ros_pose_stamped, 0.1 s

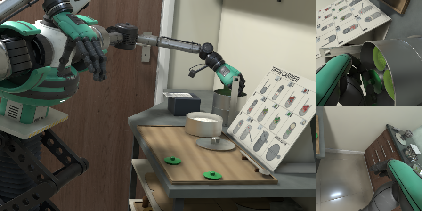R 327 -335 311, -1 0 -100, 98 -18 -1, 96, tips 15 -12 123, 21 106 124, 4 106 125, -13 107 122, -28 104 102. L 586 610 113, 56 42 -71, -53 84 8, 1, tips 17 -34 106, 18 -57 108, 7 -44 65, -10 -43 58, -22 -41 53. Base. Camera 838 -1458 535, -26 94 -23, 95 29 8
right_pose: {position: {x: 0.3269, y: -0.3345, z: 0.3115}, orientation: {x: -0.768, y: -0.640, z: 0.003, w: 0.005}}
right_gripper: {position: 0.0960}
right_thumb: {thumb_x: 0.0150, thumb_y: -0.0121, thumb_z: 0.1231}
right_index: {index_x: 0.0211, index_y: 0.1057, index_z: 0.1242}
right_middle: {middle_x: 0.0040, middle_y: 0.1063, middle_z: 0.1253}
right_ring: {ring_x: -0.0125, ring_y: 0.1067, ring_z: 0.1216}
right_little: {little_x: -0.0281, little_y: 0.1044, little_z: 0.1022}
left_pose: {position: {x: 0.5862, y: 0.6103, z: 0.1127}, orientation: {x: -0.242, y: 0.894, z: 0.139, w: 0.352}}
left_gripper: {position: 0.0015}
left_thumb: {thumb_x: 0.0173, thumb_y: -0.0340, thumb_z: 0.1063}
left_index: {index_x: 0.0185, index_y: -0.0573, index_z: 0.1076}
left_middle: {middle_x: 0.0065, middle_y: -0.0438, middle_z: 0.0654}
left_ring: {ring_x: -0.0097, ring_y: -0.0425, ring_z: 0.0582}
left_little: {little_x: -0.0220, little_y: -0.0413, little_z: 0.0527}
base: {forward: 0.0000, left: 0.0000, turn_left: 0.000}

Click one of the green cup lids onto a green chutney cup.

right_pose: {position: {x: 0.3270, y: -0.3348, z: 0.3112}, orientation: {x: -0.768, y: -0.640, z: 0.003, w: 0.005}}
right_index: {index_x: 0.0211, index_y: 0.1056, index_z: 0.1243}
right_ring: {ring_x: -0.0126, ring_y: 0.1067, ring_z: 0.1216}
left_pose: {position: {x: 0.5883, y: 0.6099, z: 0.1103}, orientation: {x: -0.242, y: 0.894, z: 0.139, w: 0.352}}
left_gripper: {position: 0.0000}
left_thumb: {thumb_x: 0.0180, thumb_y: -0.0364, thumb_z: 0.1052}
left_index: {index_x: 0.0196, index_y: -0.0549, index_z: 0.1064}
left_middle: {middle_x: 0.0065, middle_y: -0.0438, middle_z: 0.0656}
left_ring: {ring_x: -0.0098, ring_y: -0.0423, ring_z: 0.0573}
left_little: {little_x: -0.0213, little_y: -0.0411, little_z: 0.0521}
